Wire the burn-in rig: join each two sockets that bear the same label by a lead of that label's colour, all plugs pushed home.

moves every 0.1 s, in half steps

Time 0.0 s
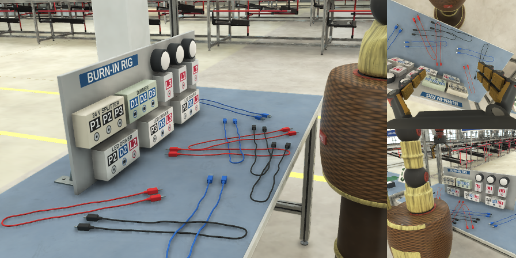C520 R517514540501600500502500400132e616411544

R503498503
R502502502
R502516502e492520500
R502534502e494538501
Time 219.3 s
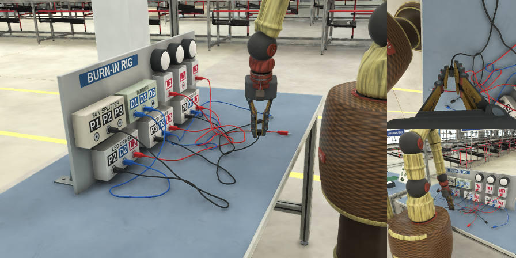C520 R548614563501597523400500507014e587449547

R428450426496448499500
R428448426498448500500
R426448426498448500500
R426448426498448500500
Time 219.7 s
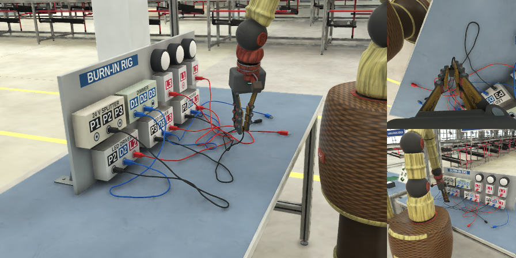C520 R533603548494598521404500471014e587444539

R423450431498448500500
R418454438498448500500
R406460452498450500500
R399470467500454500500
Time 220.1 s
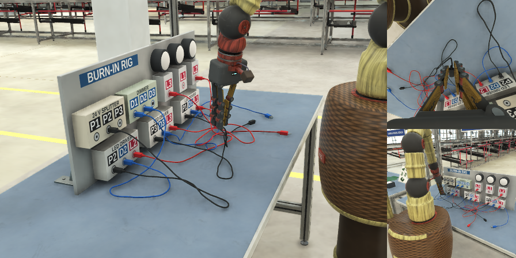C520 R516595535488598517421501439014e585442535

R392478480500458502500
R390482488500460502500
R389482491500460502500
R389482493500460502500
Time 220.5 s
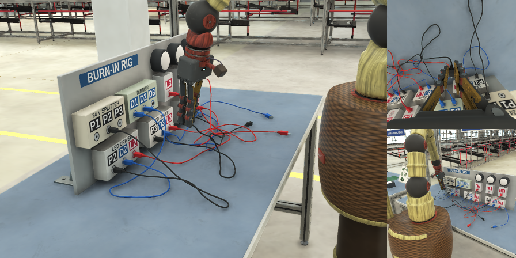C520 R493591531484598513442501419014e575446535

R388486495500464502500
R391488502500468502500
R401494513500478502500
R413502523500486502500
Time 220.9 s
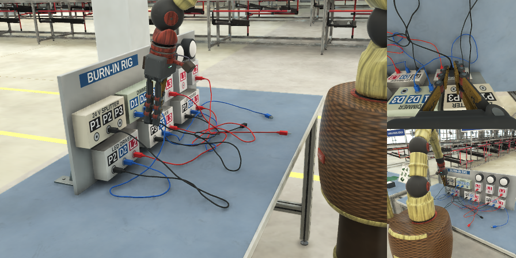C520 R470590531482598509461501408014e563453536

R437514523
R459518519
R479514512
R488502508
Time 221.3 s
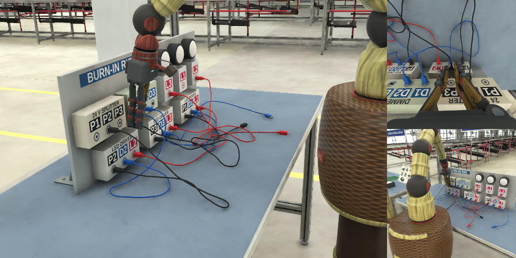C520 R460593534481598508464501407014e556460537

R494496507500500502500
R497496505
R497496505
R497496503
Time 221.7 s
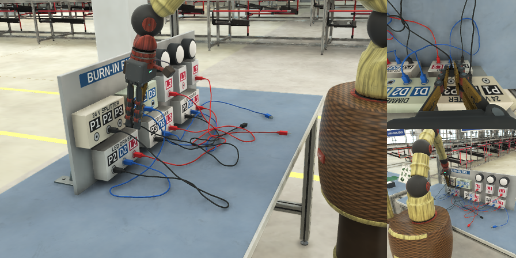C520 R458594535480598508464500407014e555460538

hold
hold
hold
hold
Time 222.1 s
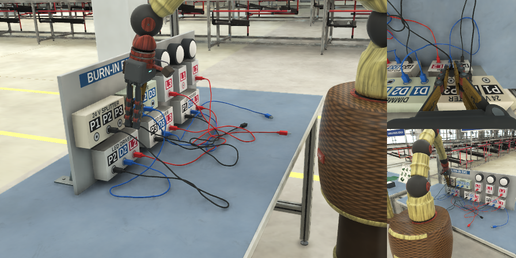C520 R458594535480598508464500407014e555460538

R502496502
R501496504
hold
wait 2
R501496504
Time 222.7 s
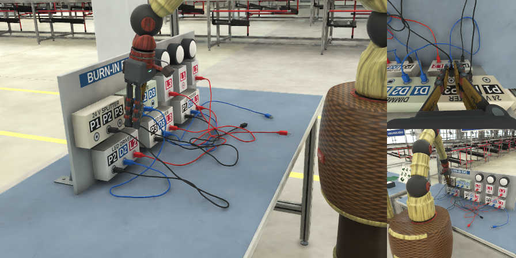C520 R458594536480598508464500407014e555461538

R499496506
R496496507
R494496509
R494494509
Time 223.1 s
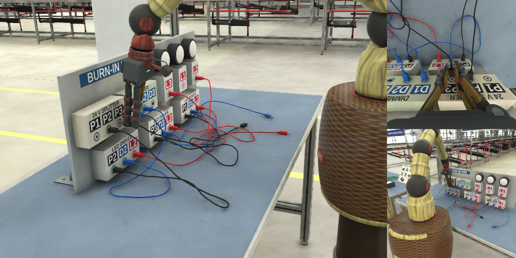C520 R456593537481598508464500407014e554461538

R492496506
R492496506
R490496506
R488494506
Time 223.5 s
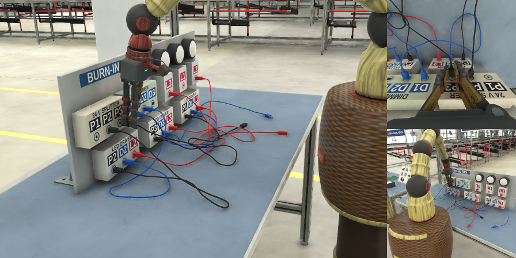C520 R455593537481598508464500407014e553462539

R486494509500500502500
R486496509
R485494511501500504500
R485494511
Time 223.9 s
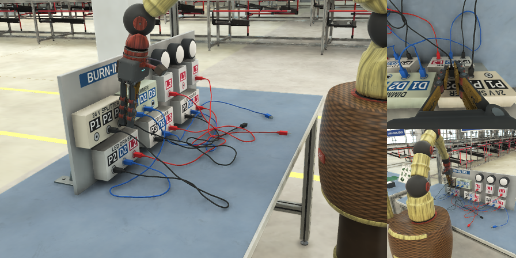C520 R453593538481598508464500407014e552463539

R483494511501500506500
R478492514
R474492515503500507500
R470492516
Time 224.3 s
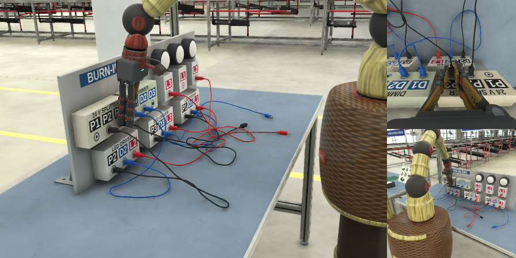C520 R452593538481598508464500407014e551465540

R470490516504500509500
R469490518
R465490519504500511500
R499498504500500500500
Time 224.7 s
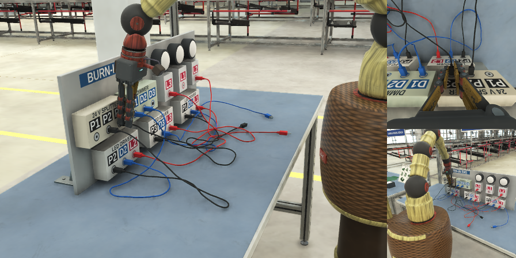C520 R452593538482598508464501407014e549466540

hold
hold
hold
hold
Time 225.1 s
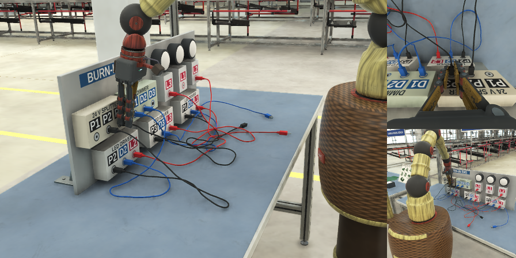C520 R452593538482598507464501407014e550465540

R499498506
R499498506502500502516
R501498504
hold
hold
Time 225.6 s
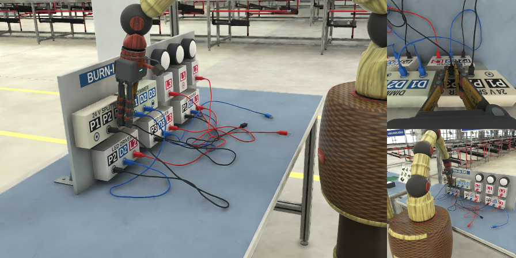C520 R452594538482598508464501407014e551464540

hold
R503498503
hold
R506496499
